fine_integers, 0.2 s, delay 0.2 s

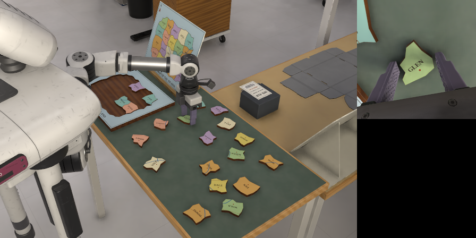R 770 6 18, 0 0 -100, -36 -93 0, 55. Base. Camera -172 -760 973, 59 51 -62, 65 -76 -1
77005,569,1784,-30842,5774,0,5511,0,0,0

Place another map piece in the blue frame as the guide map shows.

77010,592,2191,-30837,5762,-12,3712,-10,6,0
